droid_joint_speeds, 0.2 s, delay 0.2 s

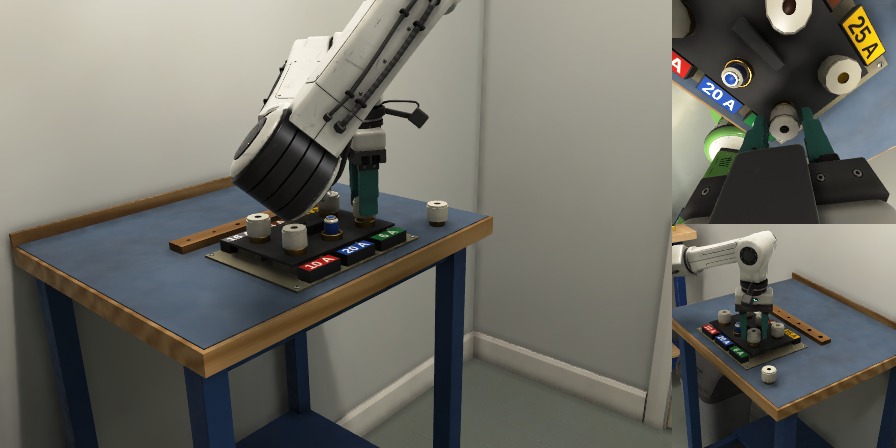R joints -46 45 110 135 -45 -109 -112, 498 -162 64, 0 0 -100, 40 -92 0, 43. Torso joints 526. Base. Camera 334 826 373, 20 -93 -32, -98 -20 -3

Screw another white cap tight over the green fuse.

[0.00, 0.00, 0.00, 0.00, 0.00, 0.00, 0.00, 0.73, 0.000, 0.000, 0.000, 0.00]
